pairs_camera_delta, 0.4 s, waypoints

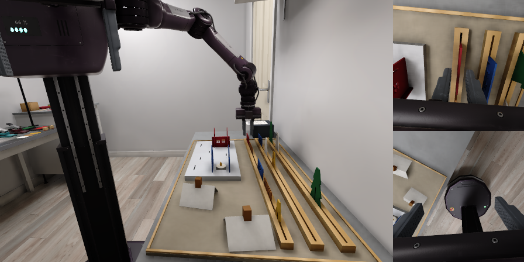R -168 -86 239, 6 96 27, -89 18 -41, 110. L 249 8 911, 7 96 27, 99 -3 -15, 22. Base. Camera 349, -7 -96 -27

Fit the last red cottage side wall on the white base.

R: position x=+0 y=+0 z=+0 rotation rx=+0.0 ry=+0.0 rz=-0.1 | L: position x=+2 y=+17 z=+6 rotation rx=-0.2 ry=-0.1 rz=+0.5 | base forward=+0 left=+0 turn_left=-0.1
